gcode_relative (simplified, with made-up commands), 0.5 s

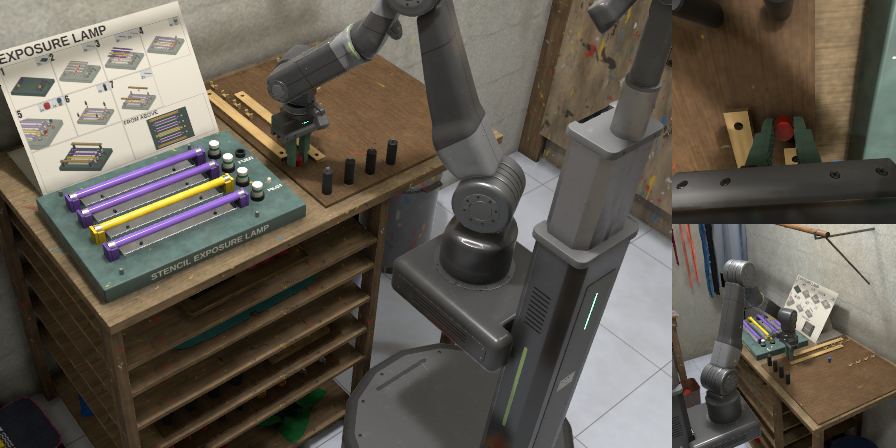R 471 146 27, 0 0 -100, -1 100 0, 21. Base. Camera -714 1057 1135, 57 -50 -65, -62 -78 5

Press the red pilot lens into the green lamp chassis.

G91 G1 X-33.6 Y76.2 Z49.7 A-0.1 B-0.2 C0.0 S0.5
